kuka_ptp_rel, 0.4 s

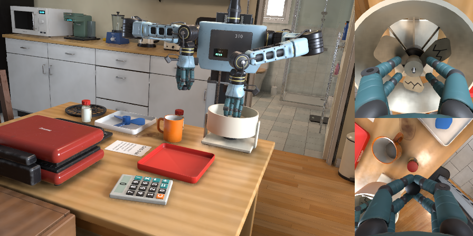R joints 97 55 -92 124 96 -91 -138, 385 -169 204, 0 0 -100, -89 -46 0, 0, tips 20 -6 130, 19 6 131, -19 4 129, -19 -8 129. L joints 97 23 -107 96 95 -75 -121, 455 47 120, 0 0 -100, 98 -21 0, 45, tips 19 30 131, 19 -31 131, -19 -32 131, -19 32 131. Torso joints 657. Base. Camera 1735 33 498, -94 -15 -30, -18 98 6

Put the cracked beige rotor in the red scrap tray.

R: GRIP(0.6)
L: PTP_REL {A1 -0.12, A2 -0.07, A3 -0.01, A4 -0.03, A5 -0.11, A6 0.06, A7 0.06}
L: GRIP(29.2)
L: SET_thumb({thumb_x 0.0, thumb_y -7.2, thumb_z 0.1})
L: SET_index({index_x 0.0, index_y 5.9, index_z 0.1})
L: SET_middle({middle_x 0.0, middle_y 6.5, middle_z 0.1})
L: SET_ring({ring_x 0.0, ring_y -6.5, ring_z 0.1})
